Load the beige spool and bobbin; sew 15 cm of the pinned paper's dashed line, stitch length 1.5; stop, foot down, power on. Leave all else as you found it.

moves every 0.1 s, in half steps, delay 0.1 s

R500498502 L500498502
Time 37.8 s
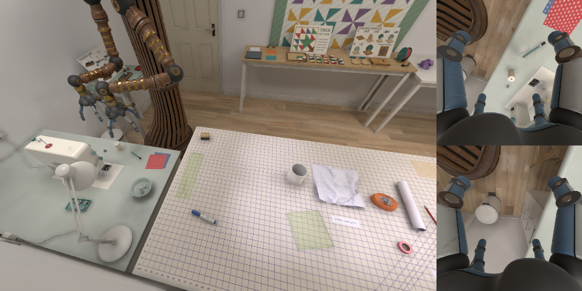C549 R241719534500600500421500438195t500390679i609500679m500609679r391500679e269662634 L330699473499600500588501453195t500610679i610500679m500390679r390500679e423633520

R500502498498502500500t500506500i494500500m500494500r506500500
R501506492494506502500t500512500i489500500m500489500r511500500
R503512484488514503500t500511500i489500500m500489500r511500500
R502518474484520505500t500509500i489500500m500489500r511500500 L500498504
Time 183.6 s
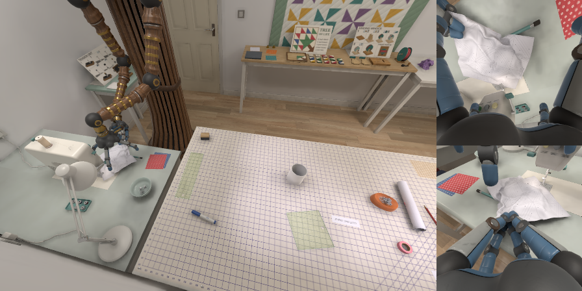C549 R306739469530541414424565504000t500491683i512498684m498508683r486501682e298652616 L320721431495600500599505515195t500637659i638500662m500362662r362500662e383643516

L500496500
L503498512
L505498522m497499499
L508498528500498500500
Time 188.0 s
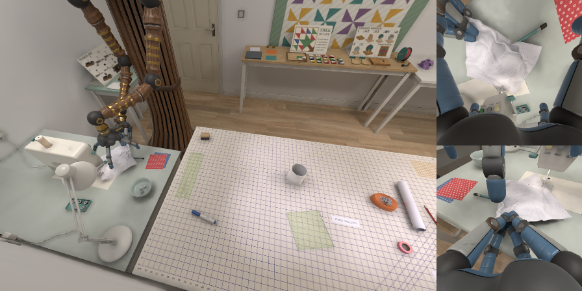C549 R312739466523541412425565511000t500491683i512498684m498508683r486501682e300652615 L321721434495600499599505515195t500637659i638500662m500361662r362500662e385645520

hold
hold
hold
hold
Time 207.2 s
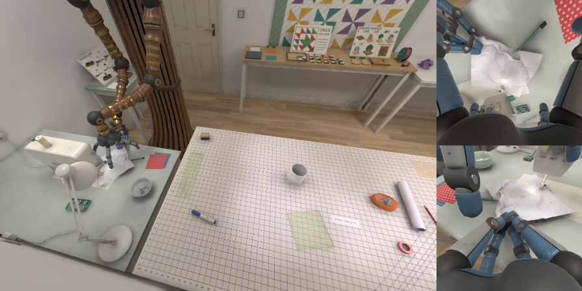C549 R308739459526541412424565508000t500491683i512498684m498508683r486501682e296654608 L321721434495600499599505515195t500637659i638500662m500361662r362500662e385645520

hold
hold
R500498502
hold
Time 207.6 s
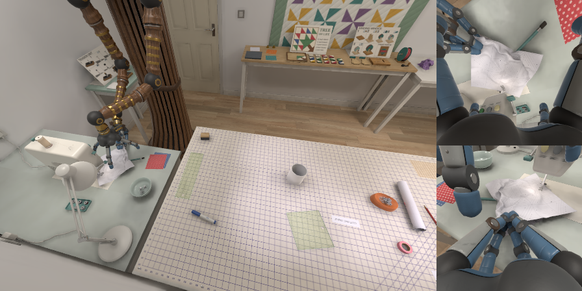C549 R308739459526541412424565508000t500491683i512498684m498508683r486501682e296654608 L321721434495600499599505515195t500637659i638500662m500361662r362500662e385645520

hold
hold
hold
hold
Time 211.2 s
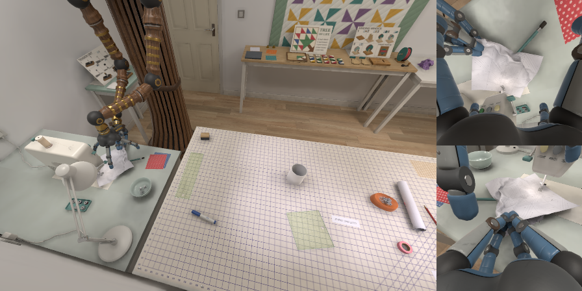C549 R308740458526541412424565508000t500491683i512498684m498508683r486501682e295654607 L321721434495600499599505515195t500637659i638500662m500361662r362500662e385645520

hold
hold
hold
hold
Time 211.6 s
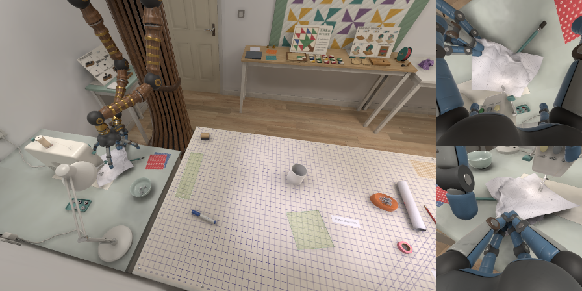C549 R307740458526541412424565508000t500491683i512498684m498508683r486501682e295654607 L321721434495600499599505515195t500637659i638500662m500361662r362500662e385645520

R500498502
hold
R500498500
hold
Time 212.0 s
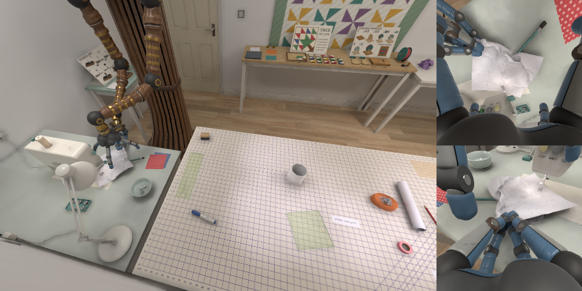C549 R307740458526541412424565508000t500491683i512498684m498508683r486501682e295654607 L321721434495600499599505515195t500637659i638500662m500361662r362500662e385645520

hold
hold
hold
hold
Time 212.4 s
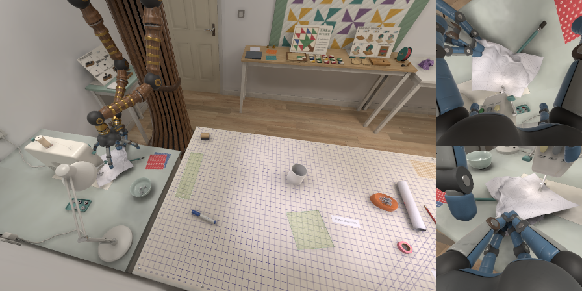C549 R307740457526541412424565508000t500491683i512498684m498508683r486501682e295654607 L321721434495600499599505515195t500637659i638500662m500361662r362500662e385645520

R500500500500498500500
hold
hold
hold
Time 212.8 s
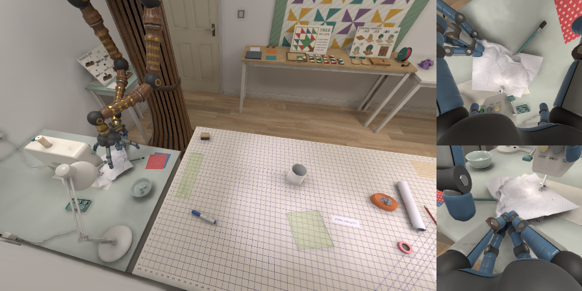C549 R307740457526541413424565507000t500491683i512498684m498508683r486501682e295654606 L321721434495600499599505515195t500637659i638500662m500361662r362500662e385645520

hold
hold
hold
hold
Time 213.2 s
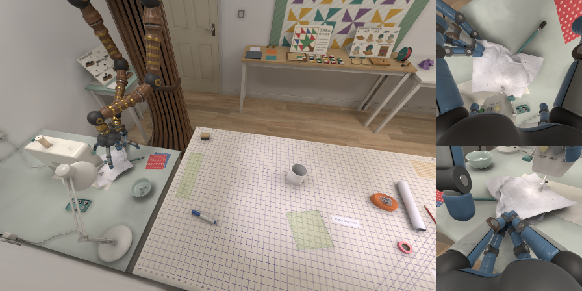C549 R307740457526541413424565507000t500491683i512498684m498508683r486501682e295654606 L321721434495600499599505515195t500637659i638500662m500361662r362500662e385645520

hold
hold
hold
R502498500
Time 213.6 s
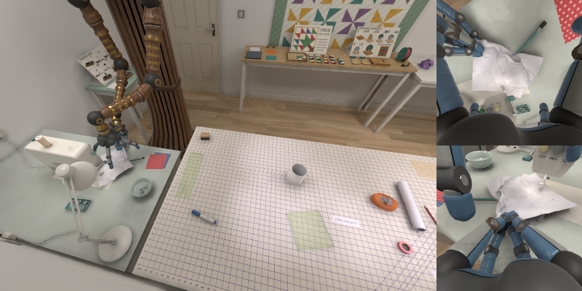C549 R307740457526541413424565507000t500491683i512498684m498508683r486501682e295654606 L321721434495600499599505515195t500637659i638500662m500361662r362500662e385645520

hold
hold
R500498502500502500500
R502500500
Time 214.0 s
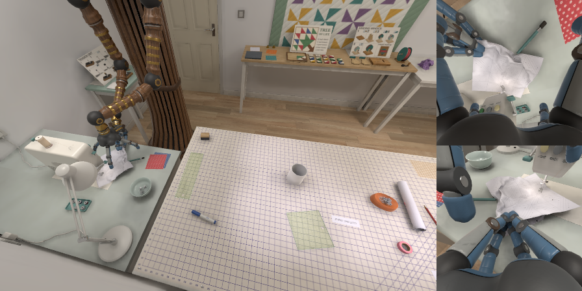C549 R307740457526541413424565507000t500491683i512498684m498508683r486501682e295654606 L321721434495600499599505515195t500637659i638500662m500361662r362500662e385645520

hold
hold
R500498500
hold
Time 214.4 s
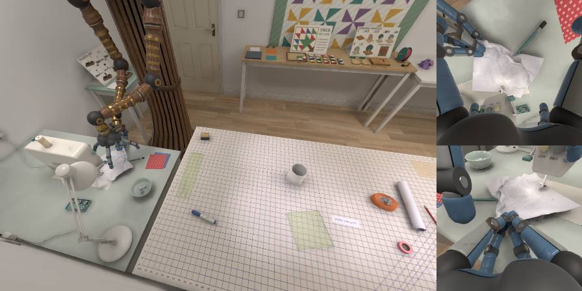C549 R308740456526541412424565508000t500491683i512498684m498508683r486501682e295654606 L321721434495600499599505515195t500637659i638500662m500361662r362500662e385645520

hold
hold
hold
hold
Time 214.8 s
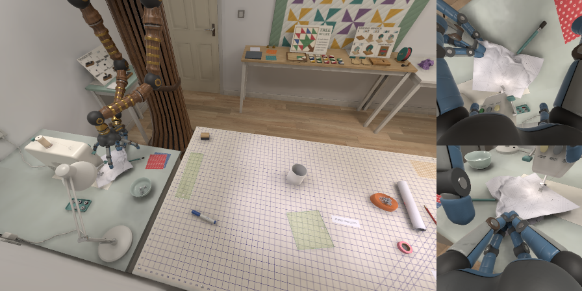C549 R308740456526541412424565508000t500491683i512498684m498508683r486501682e295654605 L321721434495600499599505515195t500637659i638500662m500361662r362500662e385645520

hold
hold
hold
hold
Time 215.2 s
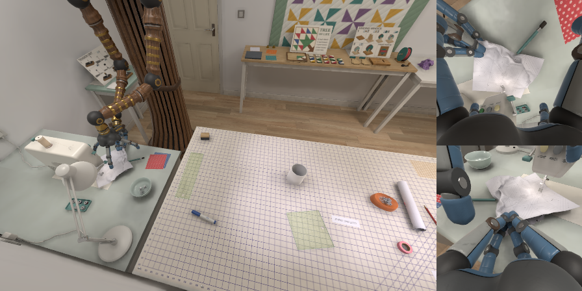C549 R307740456526541412424565508000t500491683i512498684m498508683r486501682e295654605 L321721434495600499599505515195t500637659i638500662m500361662r362500662e385645520

hold
hold
R502498500
hold
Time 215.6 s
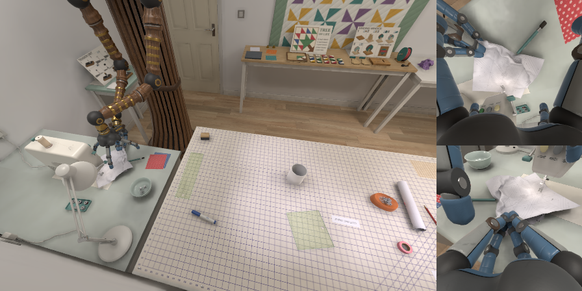C549 R308740456526541412424565508000t500491683i512498684m498508683r486501682e295654605 L321721434495600499599505515195t500637659i638500662m500361662r362500662e385645520

hold
R500500502
R500500500
hold
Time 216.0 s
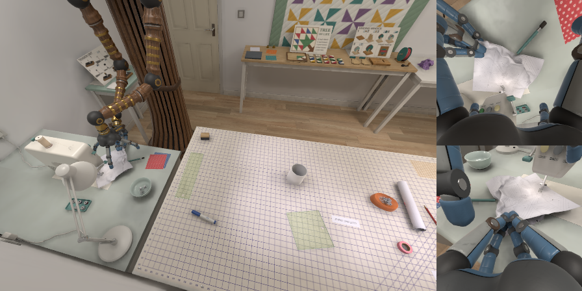C549 R308740456526541412424565508000t500491683i512498684m498508683r486501682e294654605 L321721434495600499599505515195t500637659i638500662m500361662r362500662e385645520

R500498500500502500500
hold
hold
hold
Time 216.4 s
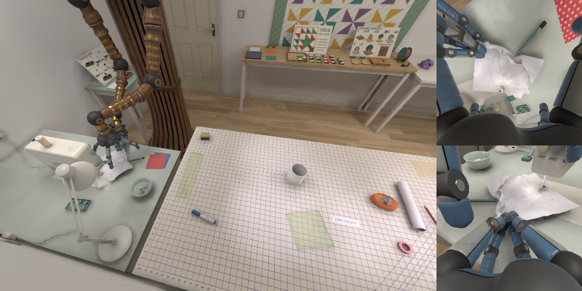C549 R308740455525541412424565509000t500491683i512498684m498508683r486501682e294654605 L321721434495600499599505515195t500637659i638500662m500361662r362500662e385645520

hold
hold
hold
hold
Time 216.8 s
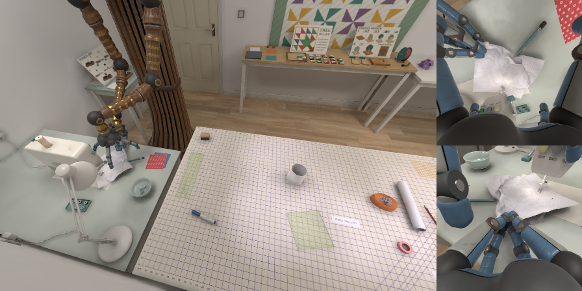C549 R308740455525541412424565509000t500491683i512498684m498508683r486501682e294654605 L321721434495600499599505515195t500637659i638500662m500361662r362500662e385645520

R502498502
hold
hold
R502500500
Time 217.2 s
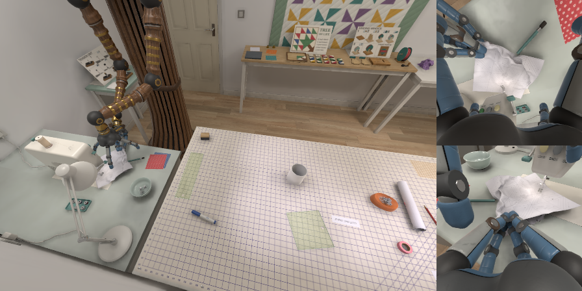C549 R308740455525541412424565509000t500491683i512498684m498508683r486501682e294654605 L321721434495600499599505515195t500637659i638500662m500361662r362500662e385645520

hold
hold
R500498502
R500498500
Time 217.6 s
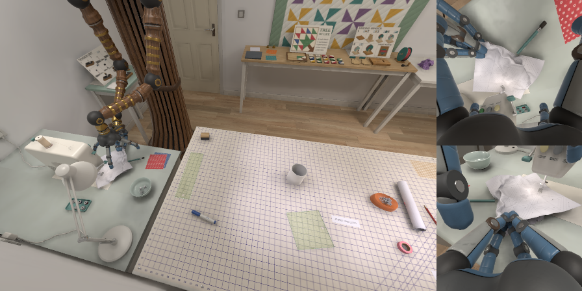C549 R308740455525541412424565509000t500491683i512498684m498508683r486501682e294654605 L321721434495600499599505515195t500637659i638500662m500361662r362500662e385645520

hold
R502500502
hold
hold
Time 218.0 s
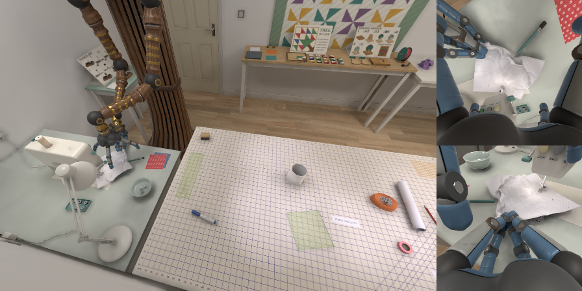C549 R308740455525541412424565509000t500491683i512498684m498508683r486501682e294655604 L321721434495600499599505515195t500637659i638500662m500361662r362500662e385645520

hold
hold
hold
hold
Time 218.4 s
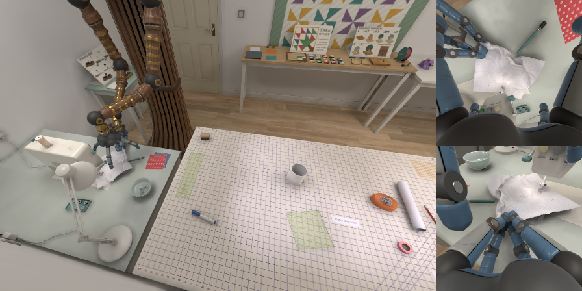C549 R308740455525541412424565509000t500491683i512498684m498508683r486501682e294655604 L321721434495600499599505515195t500637659i638500662m500361662r362500662e385645520

hold
R502498502
hold
hold
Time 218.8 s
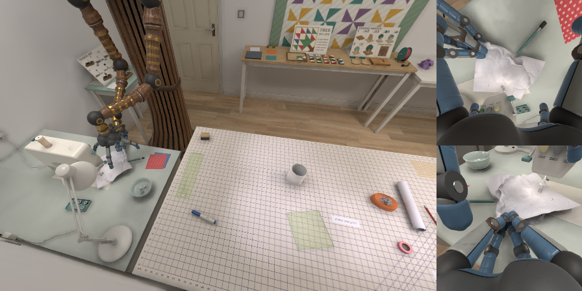C549 R308740455525541412424565509000t500491683i512498684m498508683r486501682e294655604 L321721434495600499599505515195t500637659i638500662m500361662r362500662e385645520

R500498502
R500498500
hold
hold
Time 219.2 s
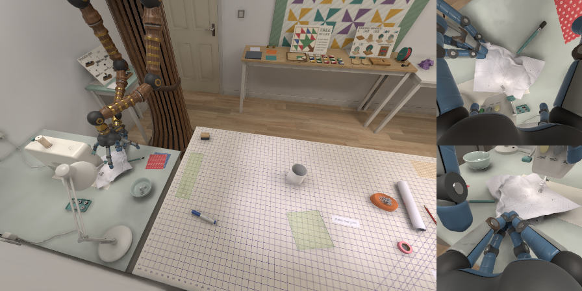C549 R308740454525541412424565509000t500491683i512498684m498508683r486501682e294655604 L321721434495600499599505515195t500637659i638500662m500361662r362500662e385645520

R502500500
hold
hold
hold
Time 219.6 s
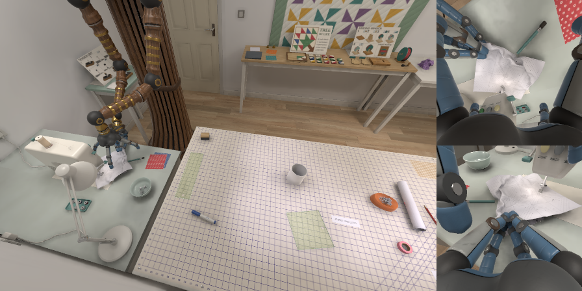C549 R308740454525541412424565509000t500491683i512498684m498508683r486501682e294655604 L321721434495600499599505515195t500637659i638500662m500361662r362500662e385645520

hold
hold
hold
hold
